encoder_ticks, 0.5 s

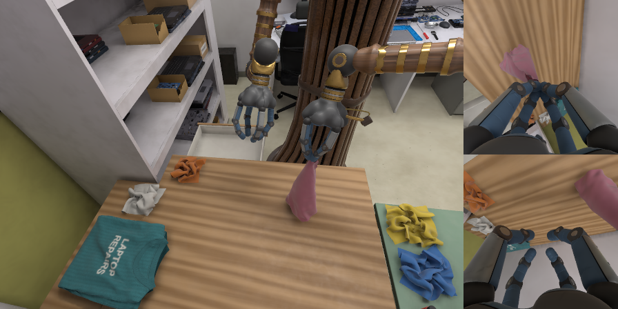R joints 5 18 -48 121 1 -106 -17, 592 81 1103, 46 16 -87, 38 85 36, 41, tips 0 -31 179, 30 1 179, 0 29 178, -30 2 179. L joints 69 87 -116 142 38 -79 -31, 536 303 1115, 45 12 -88, 33 90 29, 0, tips 0 9 179, 11 -1 180, 1 -11 179, -9 -1 179. Torso joints 543. Base. Camera 1010 542 1699, -38 -55 -74, -74 66 -11
2109,2255,1505,3424,2065,839,1855,41,0,-31,179,30,1,179,0,29,178,-30,2,179,2835,3035,725,3663,2484,1150,1690,0,0,9,179,11,-1,180,1,-11,179,-9,-1,179,543,0,0,2048

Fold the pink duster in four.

2177,2192,1502,3451,2087,915,1715,52,0,-36,178,36,1,179,0,36,179,-35,0,179,2851,2984,777,3659,2505,1108,1806,0,0,-8,169,-15,0,163,0,12,164,14,0,164,543,0,0,2048
